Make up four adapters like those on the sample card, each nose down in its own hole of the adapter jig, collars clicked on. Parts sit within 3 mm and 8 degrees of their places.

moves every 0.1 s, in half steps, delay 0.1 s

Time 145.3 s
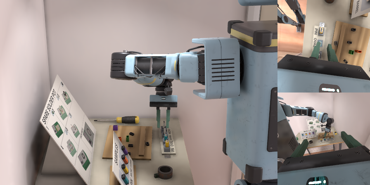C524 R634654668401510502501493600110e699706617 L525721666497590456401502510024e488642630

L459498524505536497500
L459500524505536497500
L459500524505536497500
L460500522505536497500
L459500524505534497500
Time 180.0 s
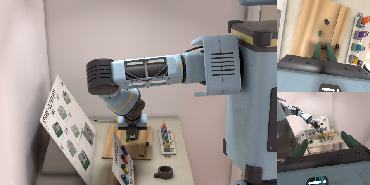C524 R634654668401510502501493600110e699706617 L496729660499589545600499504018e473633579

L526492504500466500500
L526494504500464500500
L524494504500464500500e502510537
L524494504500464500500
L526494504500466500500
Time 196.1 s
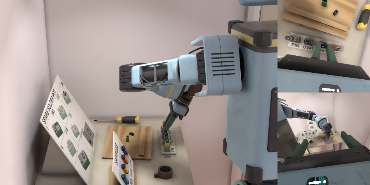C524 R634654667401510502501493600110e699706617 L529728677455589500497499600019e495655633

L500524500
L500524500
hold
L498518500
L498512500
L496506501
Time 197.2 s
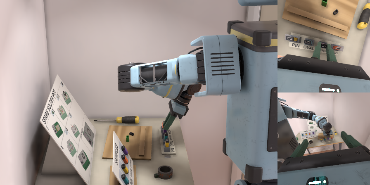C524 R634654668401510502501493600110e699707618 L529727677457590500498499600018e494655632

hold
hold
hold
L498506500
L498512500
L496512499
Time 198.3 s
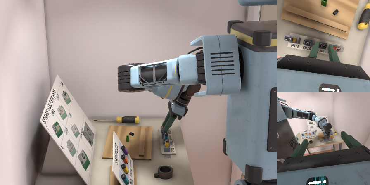C524 R634654668401510502501493600110e699706618 L528729677457590500497499600031e494655632

L500492500
L498482500500502500500
L486474502500508502500
L473472506500516502500
L458484507500524500500
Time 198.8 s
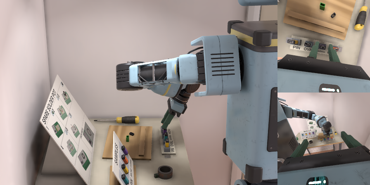C524 R634654668401510502501493600110e699706618 L526724678456590502502499600031e493653631

L444498507500530500497
L439506510500534502500
L439506510500534502500
L439506510500534502500
L437506510502534502500
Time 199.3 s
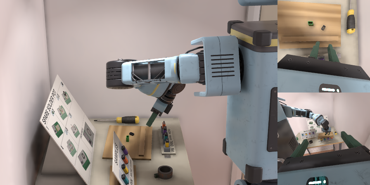C524 R634654668401510502501493600110e699706617 L511724680458589515531499595028e484648622

L438508508502534502500
L442508508500534500497
L450516508500528500500e485484471
L461524505500522502500
L477524504500514502500
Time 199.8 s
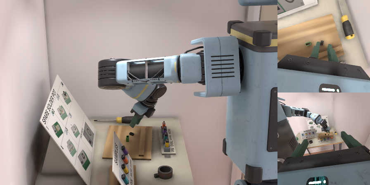C524 R634654668401510502501494600110e699707618 L496728682463589527558500582025e478643611

L491520503
L500514500
hold
hold
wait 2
L500508500
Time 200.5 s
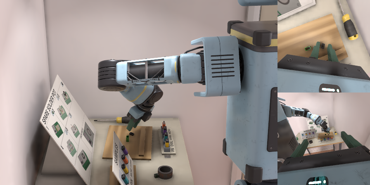C524 R634654668401510502501493600110e699707618 L494731683463589528561500579025e478644610

L498514500502500500500
L498520500
L500524500
L502522500
L500516500
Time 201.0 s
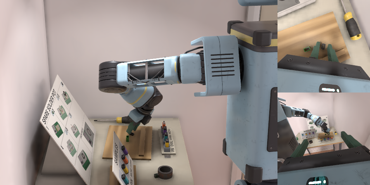C524 R634654668401510502501493600110e699707618 L493735683463588529561500579025e479646611

L500508500
hold
hold
L500500500500500500474
hold
hold
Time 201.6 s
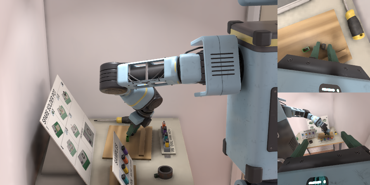C524 R634654668401510502501493600110e699707618 L494737683463588529561500579025e480647612

hold
hold
hold
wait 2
L500490500
L502478500500502500500
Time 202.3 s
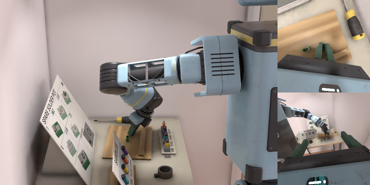C524 R634654668401510502501493600110e699707618 L494737683463588529561500579011e480647612

L511464504500508500500
L521456506500516500500
L535462508500524500500
L545476510500532500500
L551486513500536500500
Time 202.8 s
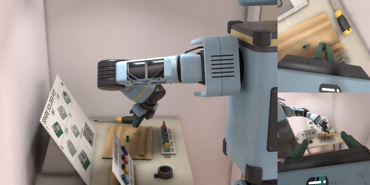C524 R634654668401510502501493600110e699707618 L500728684468588534572500569011e478643609

L551490513500538500500
L551490513500538500500
L551490511500536500500
L551490511500536500500e502490511
L551490513500536500500
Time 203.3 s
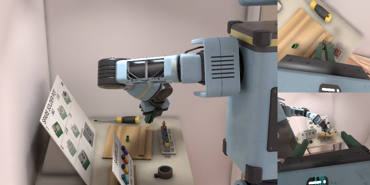C524 R634654668401510502501493600110e699707618 L515724688483588544593500536011e478642611

L549490512500536500500
L549494510500536498500
L543496509500532498500
L535500508500526500500
L521506506500516500500
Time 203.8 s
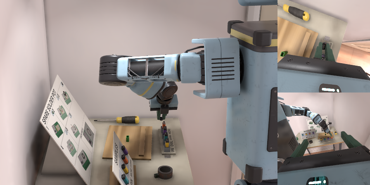C524 R634654668401510502501493600110e699706617 L526723690496588547600500508011e479641614

L511508504500508500500
L506506501500504500500
hold
hold
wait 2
L500504500502500500500
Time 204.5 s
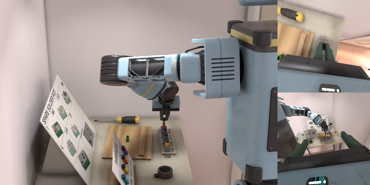C524 R634654668401510502501493600110e699706617 L529724691499588547600500502011e480642616

L500508500504500499500
L500508500
L498506500
L500504500
L500504500
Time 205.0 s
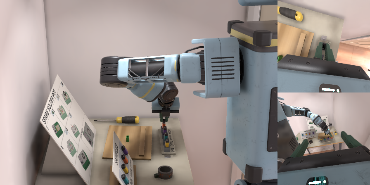C524 R634654668401510502501493600110e699706617 L529726691500587549600499502011e480643615

L500504500
L500504500
L500506500
L500506500
L500506500
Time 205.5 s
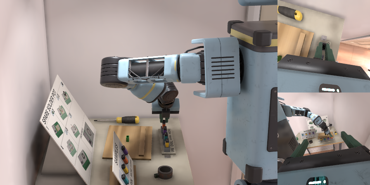C524 R634654668401510502501493600110e699706617 L529727691500587549600499502011e480643616

L500506500
hold
hold
L498508498
L498512498
L499516496
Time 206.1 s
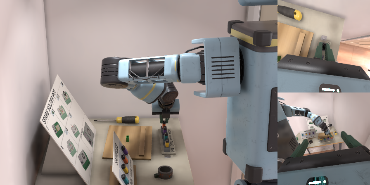C524 R634654668401510502501493600110e699706617 L529727691500587550600499502011e480644615

L499520496
L499524496
L499526494
L499526494
hold
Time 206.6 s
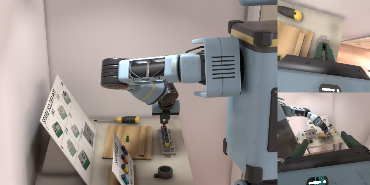C524 R634654667401510502501494600110e699706617 L529728691500586551600499502011e481644615

hold
hold
L499522496
L498516498
L498510498
L498504500
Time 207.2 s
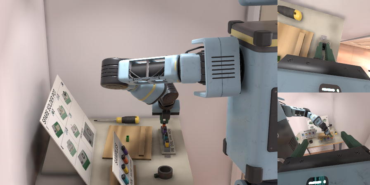C524 R634654668401510502501494600110e699707617 L529728691500587550600499502011e480644615

L498500500
L498496500
L500494500
hold
hold
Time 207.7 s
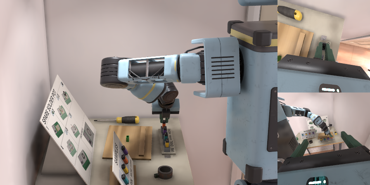C524 R634653668401510502501493600110e699706618 L529727691500587549600499502011e480643615

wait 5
L498504500
hold
hold
hold
L500504500
L500508500
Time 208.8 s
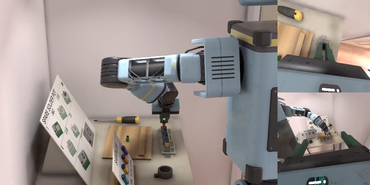C524 R634654668401510502501493600110e699706617 L529727691500587549600499502011e480643615

L500510500
L498508498500500500513
hold
L500506502
hold
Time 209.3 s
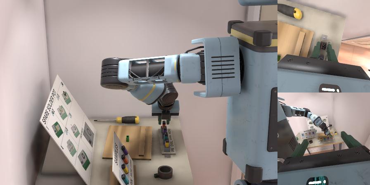C524 R634654668401510502501494600110e699706617 L528729691500587549600499502024e481644616

L502498500
L500490498
L500478500
L500456498
L501438494500500500518
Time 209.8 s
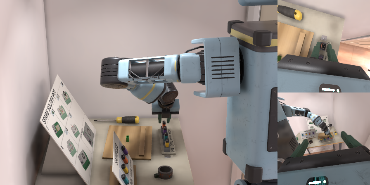C524 R634654668401510502501493600110e699706617 L529726691500587549600499502024e480643615

L505424483
L509418469500500500531
L510424463
L510438465498500500507e488470474
L506458477
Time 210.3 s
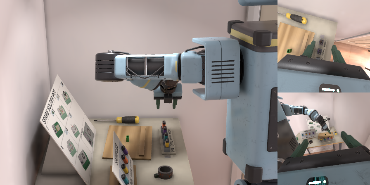C524 R634654668401510502501493600110e699706617 L530706685500587550600499502055e476635608

L504476487
L501490494
hold
L500500500
hold
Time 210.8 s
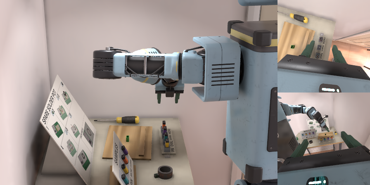C524 R634654668401510502501493600110e699706617 L531700681500587549600499502059e475632605

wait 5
L502498502
hold
L500500500
hold
hold
hold
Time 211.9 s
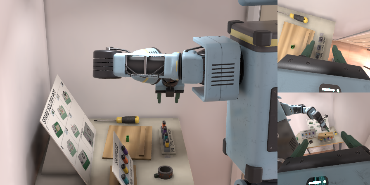C524 R634654668401510502501493600110e699706617 L531699681500587549600499502059e475632605

hold
hold
hold
hold
hold
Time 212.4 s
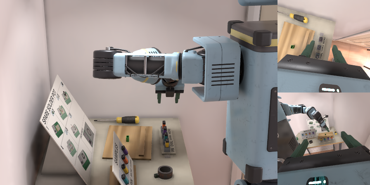C524 R634654668401510502501493600110e699706617 L531699681500587549600499502059e475632605

done
